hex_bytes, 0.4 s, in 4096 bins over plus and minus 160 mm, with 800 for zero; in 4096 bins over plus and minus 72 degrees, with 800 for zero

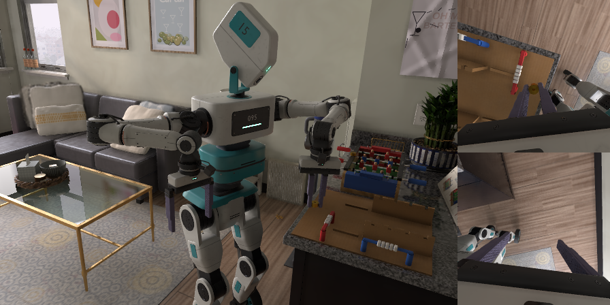R -108 577 972, 0 100 0, -76 0 -65, 128. L 310 564 1077, 0 100 0, -100 0 6, 25. Base. Camera 655, 1 34 94, 100 -2 0

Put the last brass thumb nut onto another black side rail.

8008008008008008000005E75AB5797FC7F75F4FF1800800800
